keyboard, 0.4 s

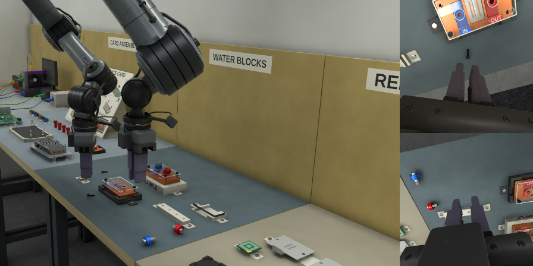R -141 383 1048, 0 100 -1, -60 0 80, 18. L -303 432 1197, 0 100 0, 12 0 -99, 12. Base. Camera 505, 1 25 97, 100 -3 0

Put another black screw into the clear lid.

R> a5 r2 w7 L> d8 f10 q3 x3
